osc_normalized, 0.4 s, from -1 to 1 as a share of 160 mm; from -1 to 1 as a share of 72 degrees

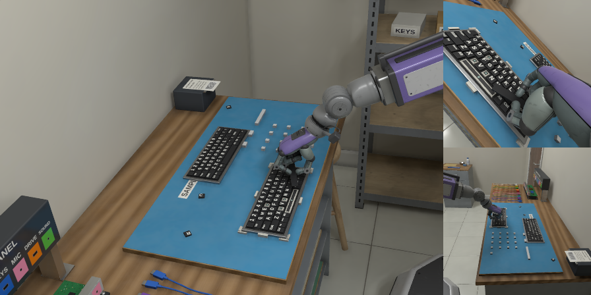R 621 25 41, 0 5 -100, 100 -5 -1, 0, tips 18 35 104, 19 59 104, 7 32 69, -8 29 64, -17 31 56. Base. Camera 735 1167 872, 5 -84 -54, -100 -1 -8

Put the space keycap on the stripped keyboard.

[0.061, 0.404, -0.011, 0.004, -0.003, -0.182, 1.00, 0.000, 0.000, 0.000, 0.000, 0.000, 0.000, 0.000, 0.000, 0.000, 0.000, 0.000, 0.000, 0.000, 0.000, 0.000, 0.000, 0.000, 0.000]
